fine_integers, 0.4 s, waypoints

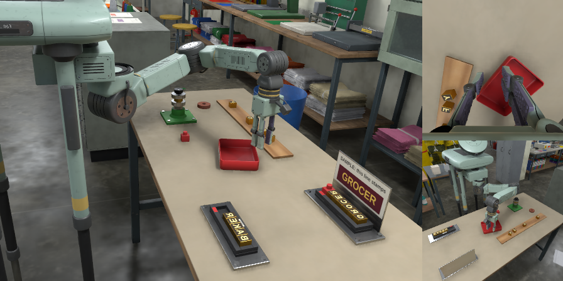R 662 -164 81, 0 -1 -100, -94 -33 1, 37. Base. Camera 88 -1181 612, 33 84 -42, 94 -34 5
66225,-16439,8088,25538,-18169,13,3677,0,0,0

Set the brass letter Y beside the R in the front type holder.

75154,-5252,7389,26805,-16405,-14,3677,-4,5,0
